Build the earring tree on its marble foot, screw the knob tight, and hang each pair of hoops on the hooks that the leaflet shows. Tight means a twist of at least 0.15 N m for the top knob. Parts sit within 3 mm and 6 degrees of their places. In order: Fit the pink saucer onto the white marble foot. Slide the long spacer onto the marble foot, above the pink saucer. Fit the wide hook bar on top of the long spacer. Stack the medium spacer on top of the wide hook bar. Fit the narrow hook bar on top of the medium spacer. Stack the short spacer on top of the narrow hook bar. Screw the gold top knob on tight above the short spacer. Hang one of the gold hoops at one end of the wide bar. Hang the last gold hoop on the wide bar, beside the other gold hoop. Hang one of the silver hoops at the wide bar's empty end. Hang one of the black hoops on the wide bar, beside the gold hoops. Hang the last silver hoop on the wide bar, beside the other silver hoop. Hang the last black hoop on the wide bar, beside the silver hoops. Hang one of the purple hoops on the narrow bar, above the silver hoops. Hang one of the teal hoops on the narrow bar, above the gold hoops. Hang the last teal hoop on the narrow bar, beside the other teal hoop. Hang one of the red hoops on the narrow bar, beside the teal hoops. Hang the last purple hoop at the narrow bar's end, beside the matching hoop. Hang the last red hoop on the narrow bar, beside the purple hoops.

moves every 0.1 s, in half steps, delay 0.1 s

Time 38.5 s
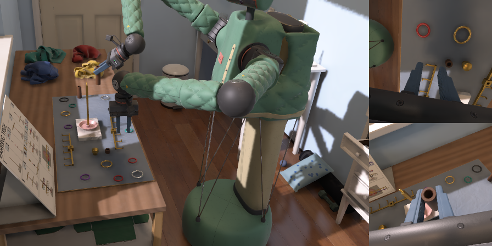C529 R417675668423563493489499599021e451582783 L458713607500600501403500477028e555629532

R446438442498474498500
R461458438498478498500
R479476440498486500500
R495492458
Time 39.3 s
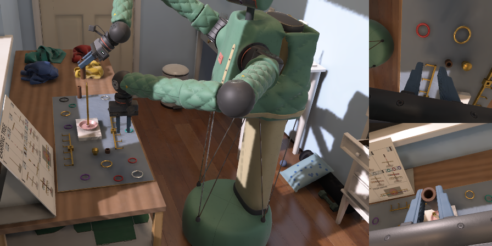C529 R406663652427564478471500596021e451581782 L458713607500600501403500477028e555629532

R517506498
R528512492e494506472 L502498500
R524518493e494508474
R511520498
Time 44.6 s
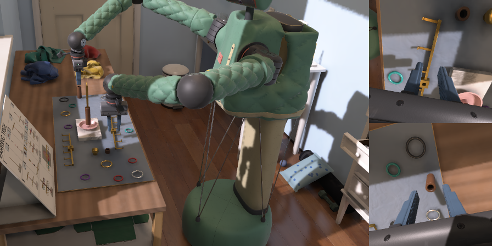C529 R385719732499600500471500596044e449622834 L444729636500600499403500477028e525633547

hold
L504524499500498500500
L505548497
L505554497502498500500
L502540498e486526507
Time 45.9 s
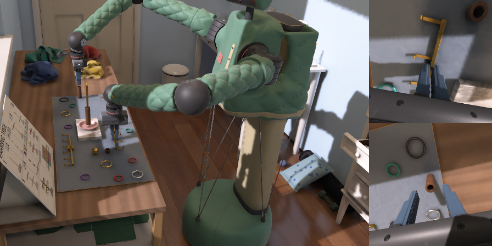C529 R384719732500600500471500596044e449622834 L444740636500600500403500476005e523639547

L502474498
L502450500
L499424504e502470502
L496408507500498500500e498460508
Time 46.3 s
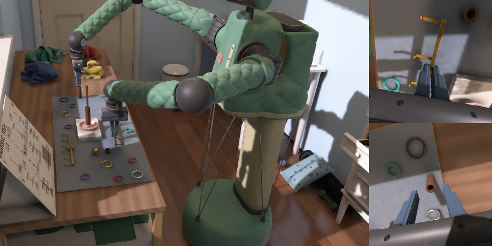C529 R384719732500600500471500596044e449622834 L444734636500600500403500476005e524637547

L491400510e493460513
L487400513500498500500e491462514
L484400515500498500500e488462518
L484400515500496500500e488464518
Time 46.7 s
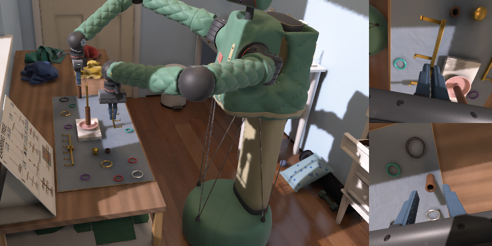C529 R384719732499600500471500596044e449622834 L442713638499600500403499475005e525627548

L484402515e487464520
L484400515500498500500e484462523
L486398515500498500500e487464522
L487404513e487468520
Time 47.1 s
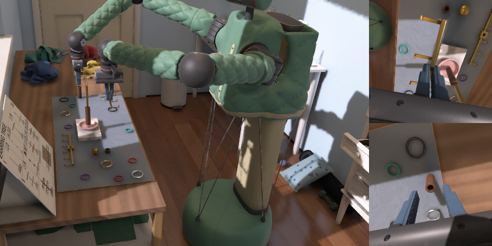C529 R384719732500600500471500596044e449622834 L438695641500600500404500473005e525617551

L489420512500498500500e488474518
L494444509500498500500e486486515
L497470503e487496511
Le490500508
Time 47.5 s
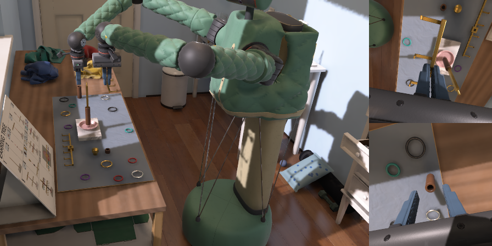C529 R384719733499600500471500596044e449622834 L435678644500600500404500471005e524610554

L502496498
hold
hold
hold
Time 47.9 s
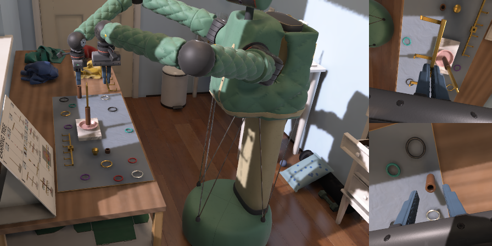C529 R384719732500600500471500596044e449622834 L435677644500600500404500471005e524609554

L504498499
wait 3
L484498490
L462498479
L447498473
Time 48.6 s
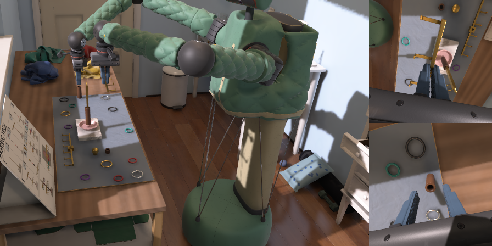C529 R385719733499600500471500596044e449622834 L433677643500600500404500471005e524609555

L445498473e469514520
L451498474e471512518
L460498478e474514517
L473504485e476518513
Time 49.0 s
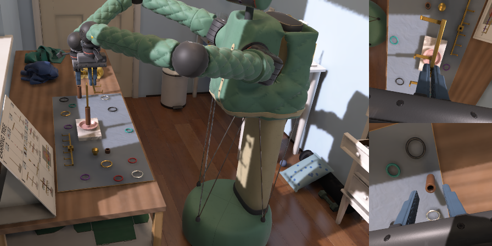C529 R384719732500600500471500596044e449622834 L421678637500600500404500471005e520611557

L484510490e481516510
L493516494
L500520498502500500500
L504524499
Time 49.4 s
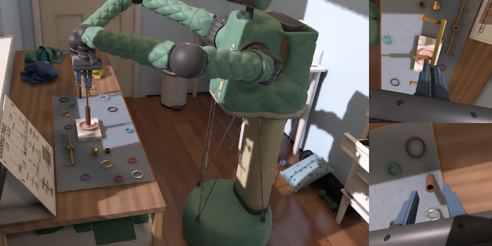C529 R384719733499600500471500596044e449622834 L417681636500600500404500471005e518612558

L502528498
L502544498
R502500498 L502560500e480534506
R502514498 L502578498e478538507
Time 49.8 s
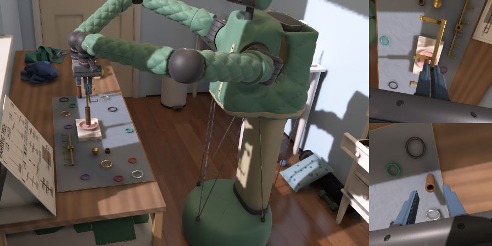C529 R384719733499600500471500596044e449622834 L417689636500600501404500471005e517616557

R502528498 L502582498e475542509
R504542499 L502574498
R504546499 L504560499
R502536500500500500500 L504538499
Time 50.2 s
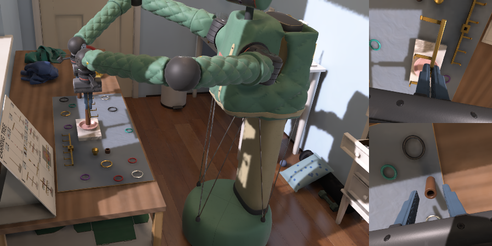C529 R385727732500600500471500596044e448624833 L417706636500600500404500471005e514623557

R502522500 L504522499
R502508498 L502508498
hold
hold
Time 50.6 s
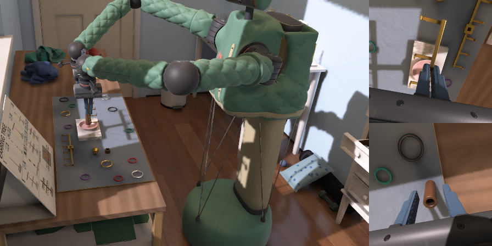C529 R385732733500600500471500596044e447628833 L417711636500600501404500471005e514627557

R502496498500500500460 L502498498500500500523
R502498498500500500460
R502498498500500500460
R502496498500500500460
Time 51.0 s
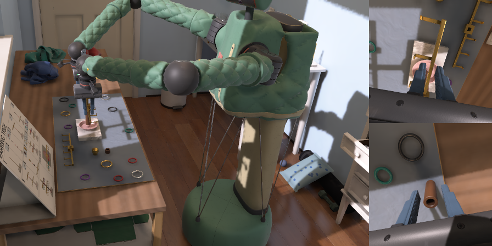C529 R385732732500600500471500596029e447628833 L417711636500600501404500471027e514627557

L504496499
hold
R504492501 L502492498
R504470499e493492484 L502472498
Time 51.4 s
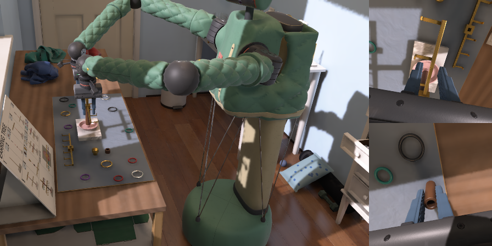C529 R385732732500600500471500596020e447628833 L418711636500600500404500471028e514627557

R504446493e496478483 L501452496500500500516
R513428468 L491446477
R524426442502500500500 L478460454e497496503
R528428422 L464486426e496510501
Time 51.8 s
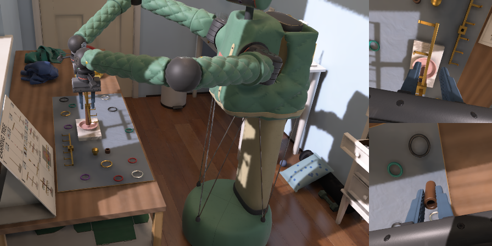C529 R386720728500600499471501596020e448623832 L416702633500600500404500471043e515624557

R529436416 L457514412e494526499
R530438415 L460544415e487540501
R532434413 L465566430500500500500e480548506
R533438417 L476584453e473558510
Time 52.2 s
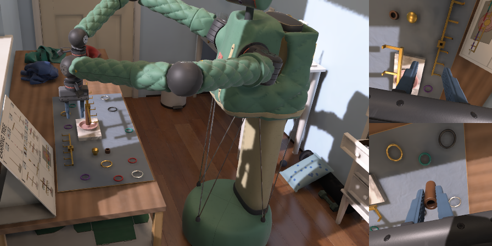C529 R392707710500600500471499596020e445615822 L407708615501600501404501471044e516626555

R531436417 L486592472498500500500e470562514
R531436417 L493584486498500502500e474552515
R531438417 L495562495
R531438417e487484423 L498532500
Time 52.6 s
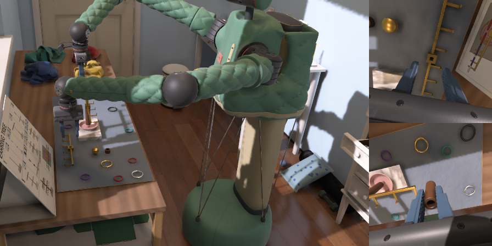C529 R397696695500600500471500596020e443608809 L403724610501600500404501471044e513636556

R531436417e490478420 L502508500500500502500
R531436417e492478418
R533436417e495480417 L502496502
R531436417e496484417
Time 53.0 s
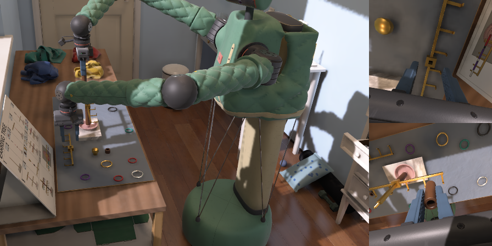C529 R405681674500600501471499596020e443601795 L403729610500600500404500471044e513638555

R529440420e498486420
R523452436e498492430
R519462453e498498446
R511478478e495506466
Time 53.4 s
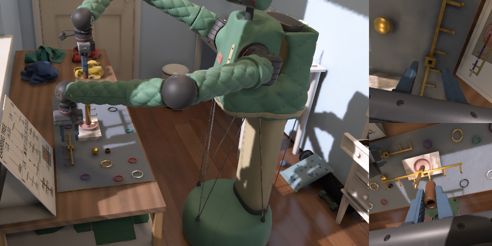C529 R410670658500600501471499596020e444595781 L403729610500600500404500471044e513638556

hold
R501496504
hold
hold
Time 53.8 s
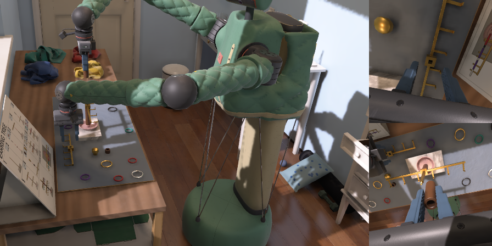C529 R411669656500600500471500596020e444594778 L403729610500600500404500471044e513638556

hold
R503496503
R503496505
L501494504
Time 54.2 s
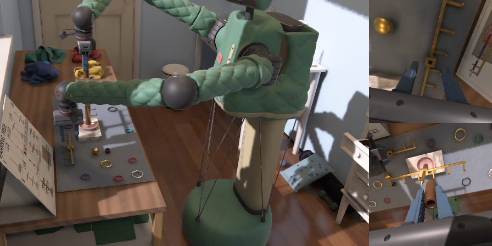C529 R411668656500600500471500596020e444594778 L403729610500600500404500471044e513638556

hold
L502496502
hold
R506498493
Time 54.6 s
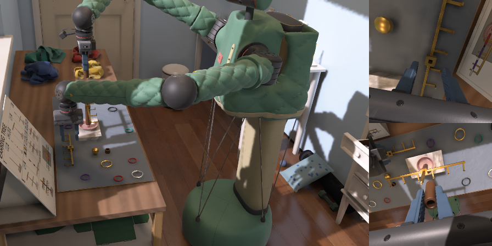C529 R411668656500600500471500596020e444594778 L403729610500600500404500471044e513638556

R510500474
R512508468
R506518481e491520467
R503524497e490522479
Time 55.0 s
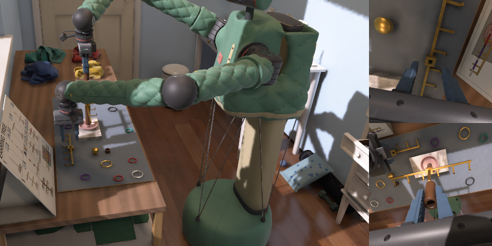C529 R412669652500600501471499596020e443594774 L403729610500600500404500471044e513638556

R501524504e489524485
R503528505e489528487
R502536502e487532485
R502552502e484540482
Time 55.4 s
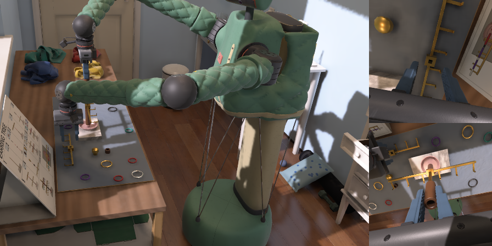C529 R412676651500600500471500596020e442596773 L403729610500600500404500471044e513638556

R502572502e480550481
R502578502e481550483 L502512502
R502570502e484546480 L501536504
R503554503e486542482 L503550505
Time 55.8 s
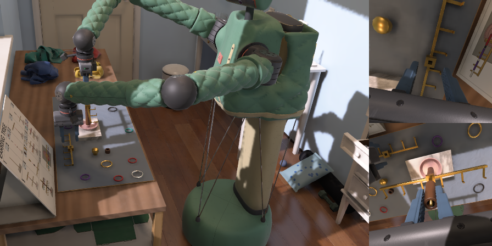C529 R412692651500600500471500596020e440603771 L403731610500600500404500471044e513638556

R503532503e489532485 L502546502
R503514503e492522488 L502530502
hold
R503498503
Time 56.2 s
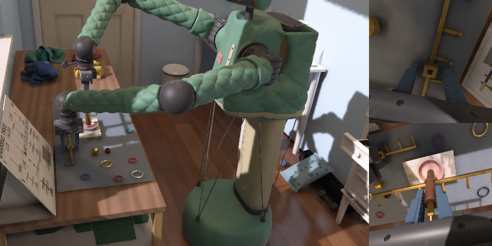C529 R412698651500600500471500596020e438607770 L403740610500600500404500471044e511643557

hold
R502498502498500500524 L502496502500500502460
L502498502500500500460
R502498502500500500500 L502498502500500500460
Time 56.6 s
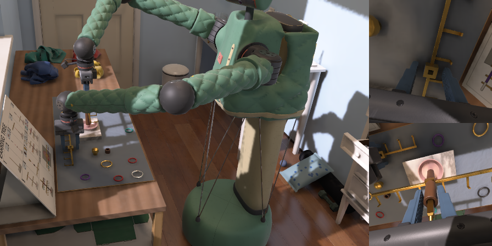C529 R412699651500600500471500596037e438607771 L403740610499600500404500471033e511643557

L501496504500500500478
L502496502
hold
hold
hold
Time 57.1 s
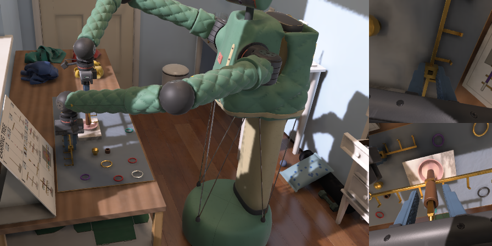C529 R412699651500600500471500596044e438607770 L403740610500600500404500471021e511643557

hold
hold
L501496504
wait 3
R502470502 L502468502
R497444503500500500518e503492495 L502444502500496500500
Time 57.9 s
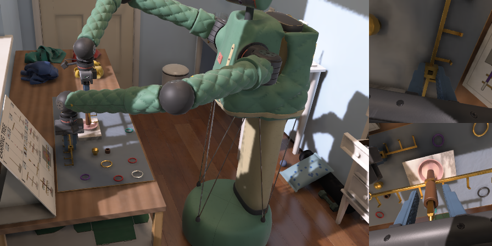C529 R412699651500600500471500596044e438607770 L403740610500600500404500471021e511643557

R481434510498506500500e504488499 L503438503498482500500
R463444516496514499500e500500502 L503450505497468497500
R450458521495526497500e497510505 L501454506497462497500
R449476525493534494500e492518506 L500460508497462497500e483484521
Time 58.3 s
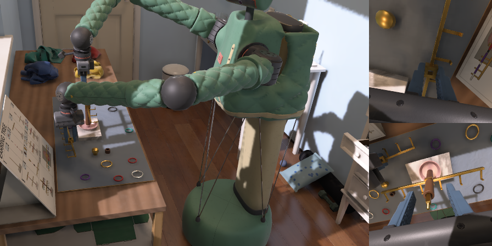C529 R408687652500600499475501597061e440602773 L403729611500600499409500460021e512638556

R459492534494538492500e492522517 L502460509495462497500e483482519
R469500544494540492500e491522529 L504456511494460499500e485482521
R480510553494538492500e494524536 L506456512496460499500e484486517
R489514557493538494500e495522540 L506456512496462499500e484488517
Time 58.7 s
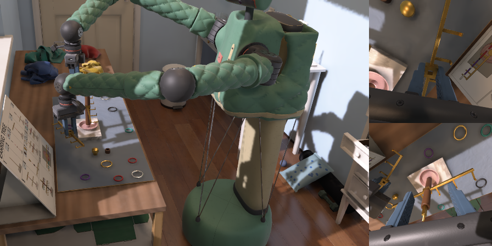C529 R399685658504600494499506600062e440603780 L403723612503600497421500438021e511632558

R495518558495538495500e496522542 L504458511496462499500e483488519
R499522559497538493500e497522540 L502458511496462501500
R500526562498540491500e498522543 L502460511496460501500
R503526560497540493500e501518541 L504460511496460499500
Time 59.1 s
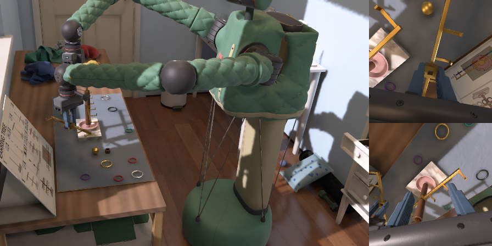C529 R397689671507599489531509595062e441605792 L403713614504600495445498416021e511626560

R506528563499538494500e501518539 L504460511496462499500
R508530565501538494500e503516540 L504460511496462501500
R507532567503538495500e504514536 L504460511497462503500
R505534567505538495500e503514531 L504462509498462502500
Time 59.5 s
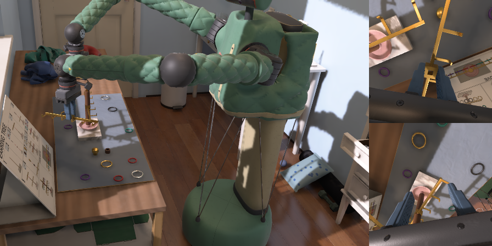C529 R397696684508599486557507582062e443606804 L404705616505600493472495404021e511621562

R500540572507538495500e502514527 L504462509498462502500
R496544569509538498500e497534530 L502464509497462503500
R487550567510538500500e492550527 L502466509497462503500
R477556564512538503500e490548516 L502464511498462502500
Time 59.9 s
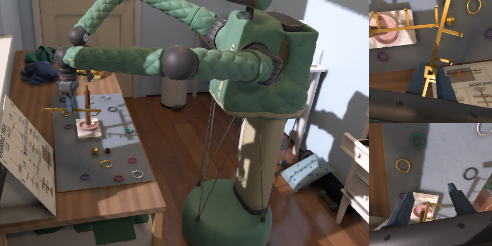C529 R397704697507599488576503565062e445607814 L404698618505600493497493400021e511616563

R464560551514538503500e482560500 L504462511498460502500
R453562536513536505500e476558480 L504464509499460504500
R453554518511528505500 L504464509499460504500
R462534504509520506500 L504464509499462504500
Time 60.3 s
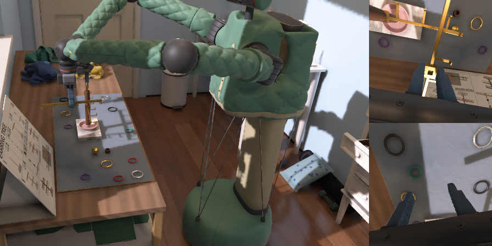C529 R390719710503600496592499538062e443617818 L404691620506600493530491405021e512611564

R480516499505512505500 L504464509499462504500
L504466509499462504500
L505464513499460504500e487488520
L503466513499462504500e487484522
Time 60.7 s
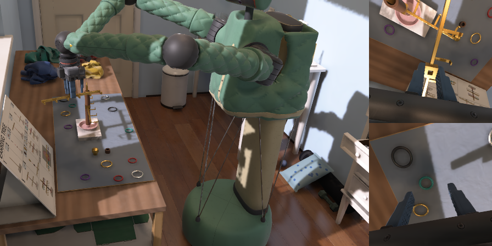C529 R384724711500600500596500529062e442619814 L404684623505600493556492417021e512607566

L503468513500462502500
L503470513502460502500
L503470513501460504500
L503470515499462504500
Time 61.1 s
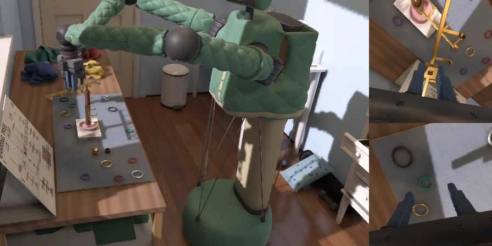C529 R384724711500600499596500529062e442619814 L404678626505600495577493437021e513602568

L504472517499462504500
L505476522501462504500e485488521
L509482525502462502500
L510488527502462502500
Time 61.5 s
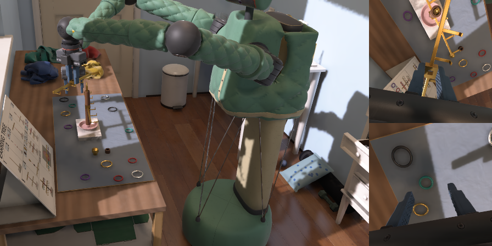C529 R384724711500600499596500529062e442619814 L405673629503600495591495459021e513597570

L513496525502462502500
L515502524501462504500
L517508522503462505500e489498514
L518510521503462503500
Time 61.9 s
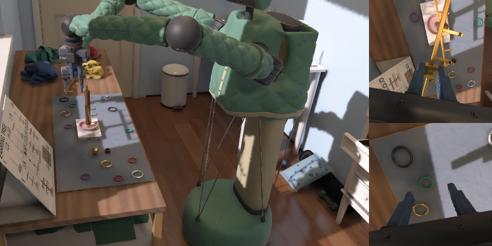C529 R384724711500600499596500529062e441619814 L407672635502600497599498490021e513594571

L518512519503462503500
L517514516502462502500
L515512514502470502500
L512508511502476500500
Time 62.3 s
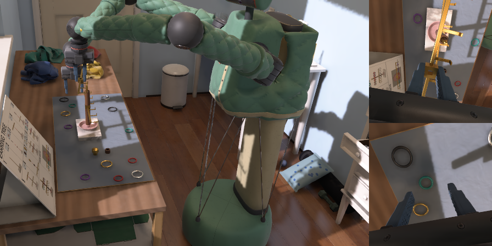C529 R384724711500600499596501529062e442619814 L410675640500600499598500518021e515592572

L509502504502486500500
L506500501
hold
hold
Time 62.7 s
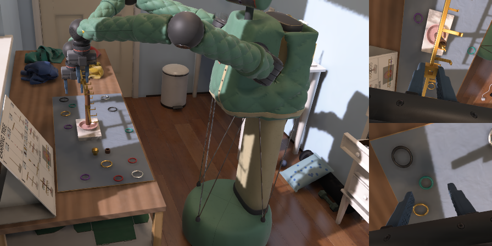C529 R384724711500600499596500529062e442619814 L411677641500600500596500529021e515592572

hold
hold
R502496498 L503496497
L505498495
R503496497 L505498497
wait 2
